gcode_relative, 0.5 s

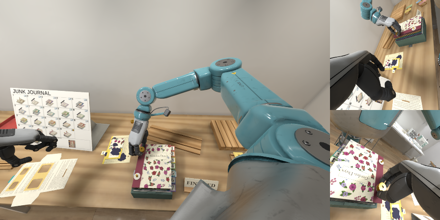R 401 -170 118, 1 -1 -100, -36 93 -1, 18, tips 13 31 124, 23 63 125, 6 63 124. L 548 101 203, 0 0 -100, -1 100 0, 20, tips 17 -22 106, 17 -71 108, 6 -43 74. Base. Head -43 40. Camera 136 -58 557, 56 -52 -64, -68 -73 0

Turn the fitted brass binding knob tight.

T1 G91 G1 X-0.8 Y-0.2 Z-0.3 A-0.1 B0.3 C-43.4 S2.5
T2 G91 G1 X0.0 Y0.0 Z0.0 A0.0 B0.0 C0.0 S20.2
